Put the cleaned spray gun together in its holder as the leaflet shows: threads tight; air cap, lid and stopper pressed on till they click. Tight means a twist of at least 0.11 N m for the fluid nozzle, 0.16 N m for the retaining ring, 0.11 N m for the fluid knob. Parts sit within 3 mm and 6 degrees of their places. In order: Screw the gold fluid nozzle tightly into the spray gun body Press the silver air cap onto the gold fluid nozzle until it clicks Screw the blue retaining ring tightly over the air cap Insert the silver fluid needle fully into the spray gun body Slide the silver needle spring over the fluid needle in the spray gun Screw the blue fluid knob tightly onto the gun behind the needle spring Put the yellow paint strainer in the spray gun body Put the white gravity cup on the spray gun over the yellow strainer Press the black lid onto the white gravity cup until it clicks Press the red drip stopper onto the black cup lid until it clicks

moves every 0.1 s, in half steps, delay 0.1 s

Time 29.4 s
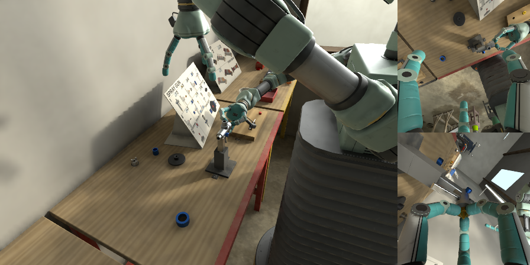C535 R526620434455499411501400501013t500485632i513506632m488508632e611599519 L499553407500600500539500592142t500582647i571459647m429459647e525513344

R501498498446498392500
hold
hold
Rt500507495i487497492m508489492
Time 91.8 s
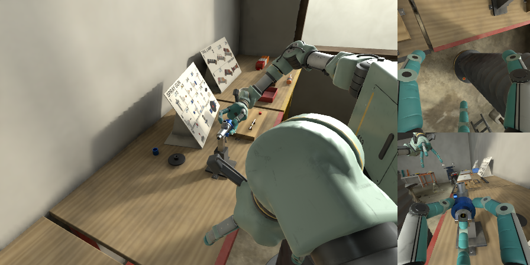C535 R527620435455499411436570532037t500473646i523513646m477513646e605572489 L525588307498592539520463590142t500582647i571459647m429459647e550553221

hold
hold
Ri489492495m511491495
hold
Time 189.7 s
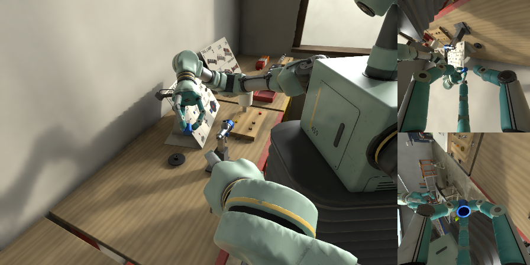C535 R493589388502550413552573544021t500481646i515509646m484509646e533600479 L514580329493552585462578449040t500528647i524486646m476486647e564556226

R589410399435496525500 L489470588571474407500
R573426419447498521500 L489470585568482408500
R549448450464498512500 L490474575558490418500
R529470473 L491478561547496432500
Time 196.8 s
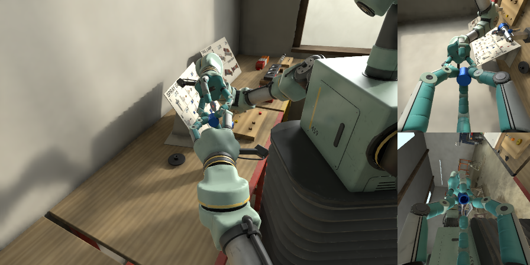C535 R510571382500515401538592513038t500473646i523514646m477513647e540616475 L511573366499500600546589501020t500518645i515491646m484491646e538572241

R512538585571508501500 L496608580490530391500
R512540596578508500500 L496620589484534378500
R513542599582508501500 L496626592478536375500
R515542600583508499500 L496628592472536374500
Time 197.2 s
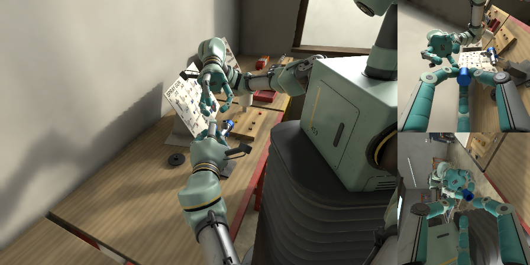C535 R511578394496547412538582542038t500473646i523514646m477513647e542600487 L510589377515501599584552487020t500518645i515491646m484491646e528577252

R514542597583508499500 L496628592465536375500e420520646
R514544597582508501500 L496626592459534378500e428520657
R514540588578508500500 L498616586457532389500
R512534576566508501500 L498598572460528408500
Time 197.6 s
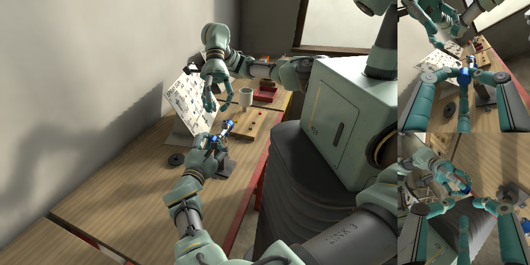C535 R512586409493579439541558571038t500473646i523514646m477513647e543582494 L509608391534501594593488466020t500518645i515491646m484491646e516580272

R511522554548506500500 L501570551468520434500
R508512530530504501500 L502540529480512461500
R505504512
hold
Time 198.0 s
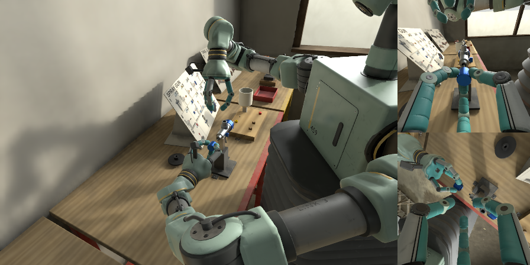C535 R514590419492592461543539582038t500473646i523514646m477513647e543573495 L509619399544501590579452462020t500518645i515491646m484491646e510583290

hold
hold
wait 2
L501496498
R503496495 L500496496500500500500
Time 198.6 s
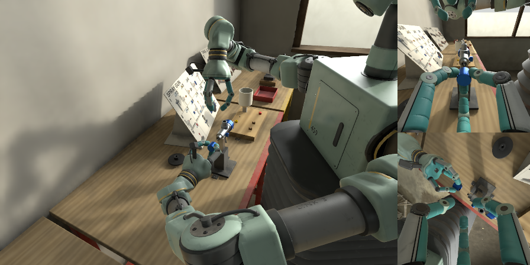C535 R513590419491592462543538582038t500473646i523514646m477513647e543572495 L509620399545501589578450462020t500518645i515491646m484491646e509583291

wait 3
R504498497 L504498497
hold
hold
L511496513
L519496527500498500500
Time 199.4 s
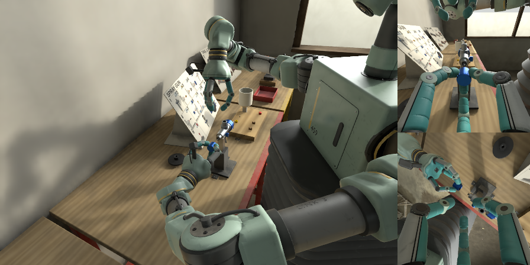C535 R514590418491592462543538582038t500473646i523514646m477513647e543572495 L509620399545501589578450462020t500518645i515491646m484491646e509583291

L523496536i485506492m515506492
L524496534
L522496531
L520498530
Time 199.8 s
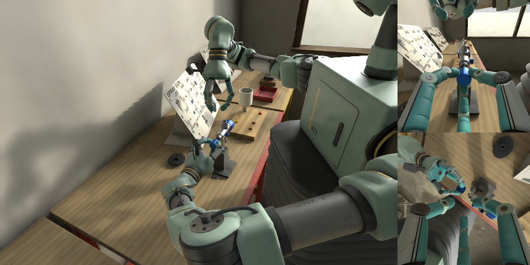C535 R514590419491592462543538582038t500473646i523514646m477513647e543572495 L511620403544501590578450462020t500518645i515491646m484491646e509584294

L519498527
L516498525
L514496520
L512496516
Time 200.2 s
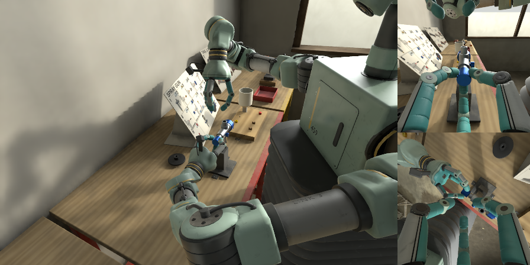C535 R514590418491592462543538582038t500473646i523514646m477513647e543572495 L514620408544501590578450463020t500518645i515491646m484490646e509584296

L508496509
hold
Li484507492m516507492
Lt500490496
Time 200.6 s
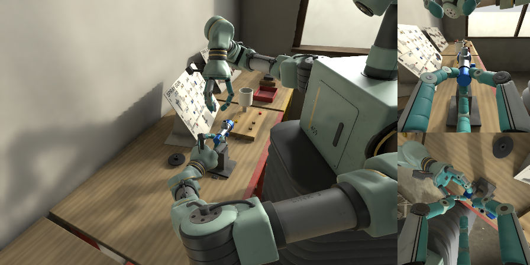C535 R513590418491592462543538582038t500473646i523514646m477513647e543572495 L514620409544501590578450463020t500518645i515491645m484490645e509585298

Li483507491
hold
L506498501505500507500i484507492
L506498501522500542500
L504498500544502585500
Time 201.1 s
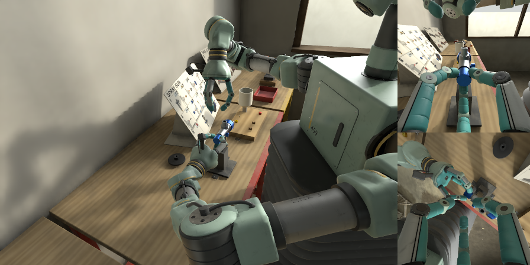C535 R513590418491592462543538582038t500473646i523514646m477513647e543572495 L515620410544501590579451462020t500518645i515491645m484490645e509585298

L504498500561502619500t500491496i485507492m515506492
L504498500570502640500
L504498500575502648500
L503498499576502651500
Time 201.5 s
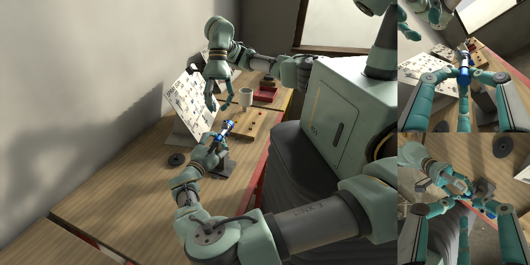C535 R514590418491592462543538582038t500473646i523514646m477513647e543572495 L515619409544501590589512456020t500518645i515491645m484491645e510591295

L503498499578502652500
L503498499577502653500i484507492m517507492
L503498499578500652500
L503498499578500652500
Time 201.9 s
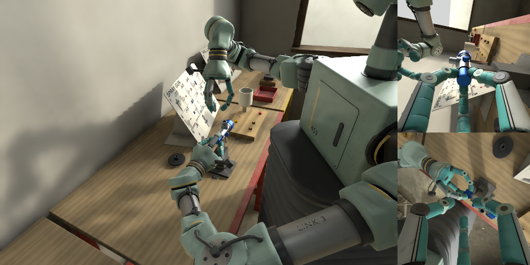C535 R514590418491592462543538582038t500473646i523514646m477513647e543572495 L515620409545501590550583475020t500518645i514490645m484491645e514600293

L502498497578502652500
L502498497577502653500
L502498497577502653500
L502498497576500651500
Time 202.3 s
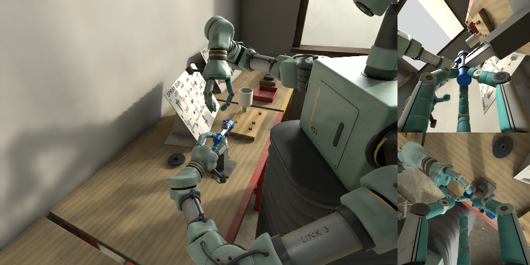C535 R514590419491592462543538582038t500473646i523514646m477513647e543572495 L515620409545501589476596512020t500518645i514490645m484491645e518609293

L502496497577500649500
L501496498577500649500i486508492m516506492
L501496498577502649500
L501496498576502651500
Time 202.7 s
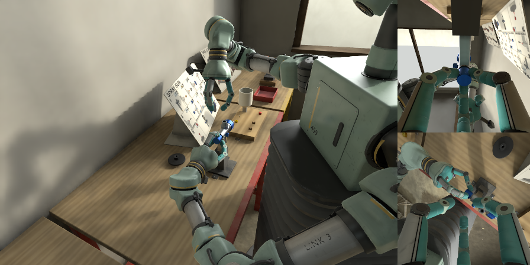C535 R514590419491592462543538582038t500473646i523514646m477513647e543572495 L515620409545501590419543540020t500518645i515491645m484491645e522616294

L502496497578502652500
L504496497578502652500t500491496i485506493m515506493
L504496497579502650500
L504496497579500650500
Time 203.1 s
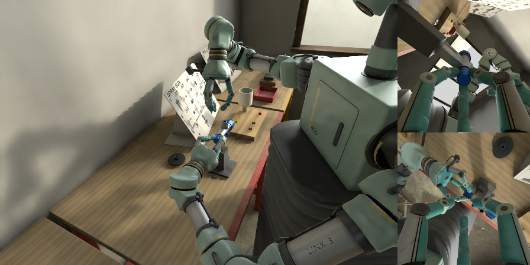C535 R514590419491592462543538582038t500473646i523514646m477513647e543572495 L515620409545501589419459541020t500518645i515491646m484490645e525621296

L502496497577500649500t500492496m515506493
L502496497577500649500
L502496497577502649500t500493497i486507493
L504498497578502652500m515505493
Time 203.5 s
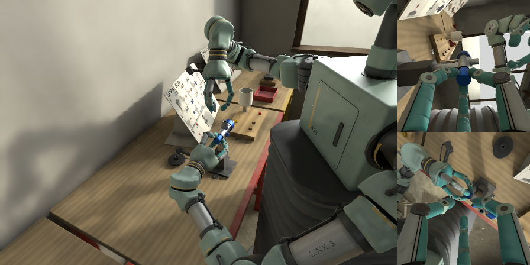C535 R514590419491592462543538582038t500473646i523514646m477513647e543572495 L515620409544501590475404514020t500518645i515490646m484490646e528626298

L503498499578502652500
L503498499578502652500
L503498499576502651500
L503498499574502642500
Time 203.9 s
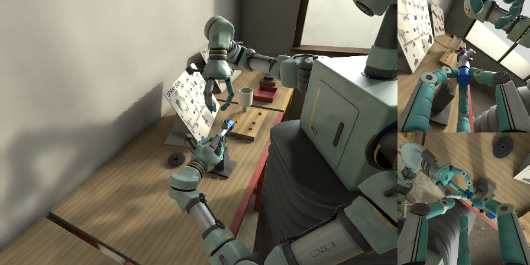C535 R514590418491592462543538582038t500473646i523514646m477513647e543572495 L515620409545501590549416477020t500518645i515490646m484490646e530629300

L504498497555502607500m514506494
L502498497534500565500i487506493
Lm513505494
hold
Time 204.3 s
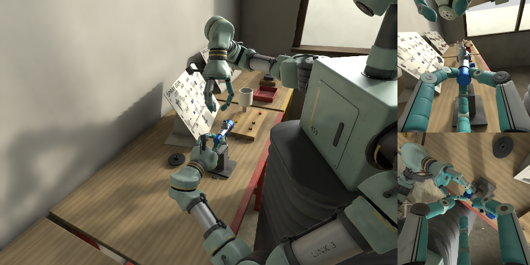C535 R514590418491592462543538582038t500473646i523514646m477513647e543572495 L515620409545501590583462459020t500518646i515490646m484490646e531630302

Lt500494497i488506494
hold
Lt500495498i491504496m510504496
Lt500498500i497501499m503501499
Lt500501500i500499500m499500500
L502496497t500502500i501499500m498499500
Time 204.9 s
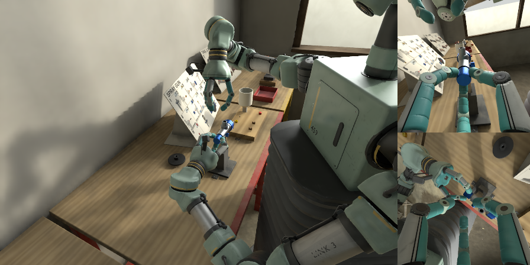C535 R514590419491592462543538582038t500473646i523514646m477513647e543572495 L515620409544501590584464459022t500519646i516490646m484490646e532630302

L500496496497500494500t500503500i502499500m498498500
L500496496479500460500t500502500
L500498496458500419500
L502498497441500384500t500501500i502499500m499500500
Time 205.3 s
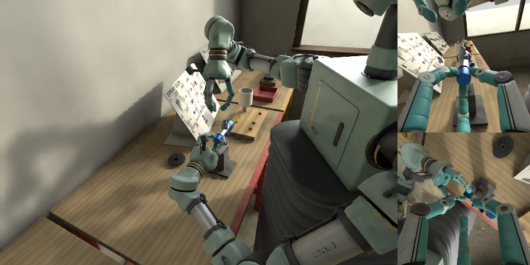C535 R514590419491592462543538582038t500473646i523514646m477513647e543572495 L514620409544501590581456460027t500522646i518489646m481488646e532630301

L502498497431498365500t500501500m498500500
L502496497428498359500t500502500i502499500
L504496497426498355500
L504496497426498355500
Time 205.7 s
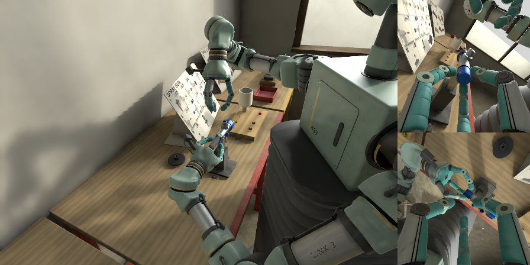C535 R514590418491592462543538582038t500473646i523514646m477513647e543572495 L514620409544501590533407485030t500523646i520488646m480488646e530628300

L503496499426498355500
L503498499426498355500
L503498499427498353500
L502498497427498353500
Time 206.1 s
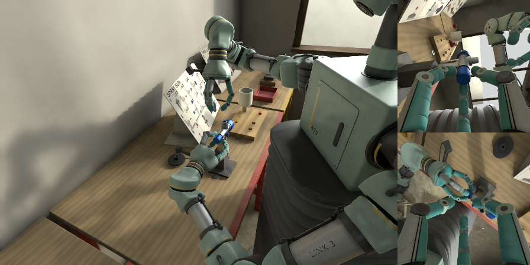C535 R514590418491592462543538582038t500473646i523514646m477513647e543572495 L514620409544501590460411521031t500524646i520488646m479488646e528626298

L502498497427500353500
L502498497426500355500
L501496498424500354500
L504498497424500354500
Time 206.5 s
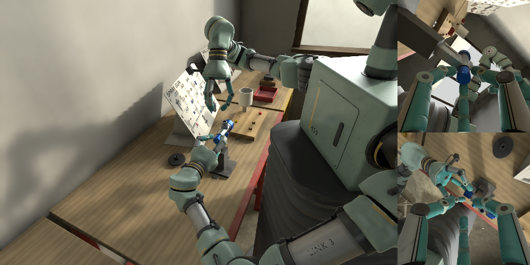C535 R514590418491592462543538582038t500473646i523514646m477513647e543572495 L514620409545500589414473543031t500524646i520488646m479488646e526622296

L502496497424498354500
L504498497424498354500
L501496498426498355500
L503498499426498355500
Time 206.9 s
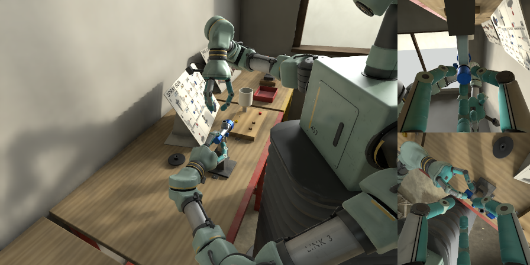C535 R514590418491592462543538582038t500473646i523514646m477513647e543572495 L514620409545501589425554537031t500524646i520488646m479488646e522617294

L503498499426498355500
L502498497426498355500
L502496497426498355500
L502496497426498355500
